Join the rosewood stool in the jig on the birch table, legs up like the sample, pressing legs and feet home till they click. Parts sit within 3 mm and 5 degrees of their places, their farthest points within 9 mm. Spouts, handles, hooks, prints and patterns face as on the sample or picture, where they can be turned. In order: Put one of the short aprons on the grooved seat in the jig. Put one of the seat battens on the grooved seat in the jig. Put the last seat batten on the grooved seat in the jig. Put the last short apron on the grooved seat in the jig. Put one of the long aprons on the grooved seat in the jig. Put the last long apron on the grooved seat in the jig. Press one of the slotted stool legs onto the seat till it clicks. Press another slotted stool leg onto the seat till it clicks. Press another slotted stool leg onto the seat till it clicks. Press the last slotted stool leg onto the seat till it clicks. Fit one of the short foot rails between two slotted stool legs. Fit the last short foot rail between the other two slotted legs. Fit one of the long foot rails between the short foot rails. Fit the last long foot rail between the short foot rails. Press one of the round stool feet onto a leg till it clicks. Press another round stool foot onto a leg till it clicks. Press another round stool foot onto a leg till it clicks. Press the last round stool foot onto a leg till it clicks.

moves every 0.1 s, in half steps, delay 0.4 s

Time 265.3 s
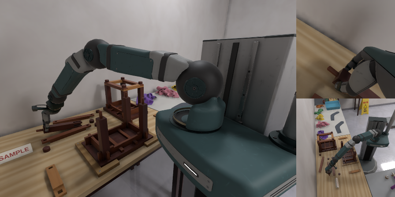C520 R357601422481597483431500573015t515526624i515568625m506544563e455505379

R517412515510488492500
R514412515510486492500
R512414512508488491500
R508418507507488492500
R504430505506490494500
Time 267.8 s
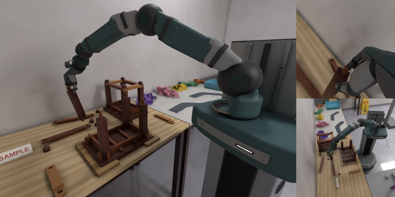C520 R397554436496600494415500552015t514526624i515568625m506545563e499478388

hold
hold
hold
hold
hold
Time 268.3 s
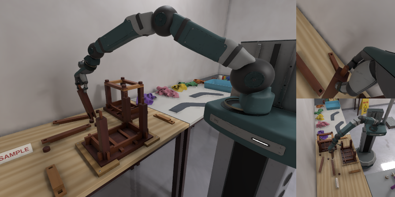C520 R407554439497600494414500551015t514527624i515568625m506545563e512478394

hold
R501498498
R503498495
R506496490499502502500
R513496482498504503500
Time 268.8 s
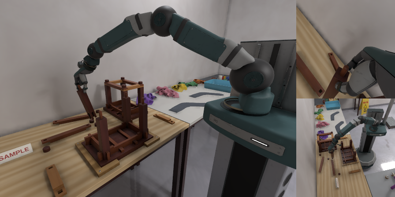C520 R406554439497600494414500551015t514527624i515568625m506545563e512478394

R520492470494508506500
R528492458492510509500
R536490445488514512500
R542490434486516512500
R546488427484518516500
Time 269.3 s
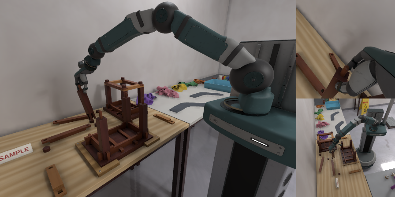C520 R408554436495600493415499553015t514527624i515568625m506545563e513475393

R548488424482518517500
R548492424482518515500
R545494429483514513500
R537498438485510510500
R528502449488508509500
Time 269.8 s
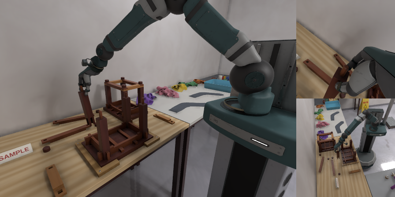C520 R418552421481597483424496564015t514527624i515568625m506545563e522461385

R519508465
R511508478496502502500
R504508489
hold
R501502498
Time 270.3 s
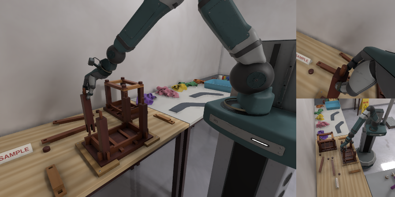C520 R427551405468591474431497573015t514527624i515568625m506545563e531451378

R500500500500500500500
hold
hold
hold
R501500498
hold
